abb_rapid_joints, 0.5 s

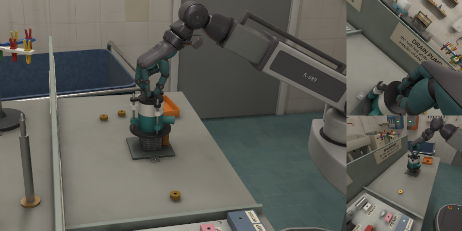R joints -6 117 99 5 -79 -5, 671 101 174, 1 4 -100, 98 21 1, 6, tips 15 37 121, 23 59 122, 5 58 122, -8 29 64, -17 31 57. Torso joints 474. Base. Camera 734 1309 667, -9 -90 -42, -100 8 4
MoveAbsJ [-6.0,116.5,98.8,5.4,-79.0,-4.8], vmax, fine, tool0;
g_MoveTo 6.0;
Set_thumb [15.0,37.1,121.3];
Set_index [23.1,58.6,122.1];
Set_middle [5.4,57.8,121.8];
Set_ring [-7.5,29.0,64.4];
Set_little [-16.9,30.9,56.7];
Set_torso [473.8];
Set_base [0.0,0.0,0.0];

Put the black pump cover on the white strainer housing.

MoveAbsJ [-6.0,116.4,98.3,5.5,-78.9,-4.9], vmax, fine, tool0;
g_MoveTo 8.2;
Set_thumb [15.0,36.0,121.4];
Set_index [23.1,59.6,122.1];
Set_middle [5.4,59.0,121.9];
Set_ring [-7.5,29.0,63.6];
Set_little [-16.4,30.9,57.3];
Set_base [0.1,0.1,0.0];
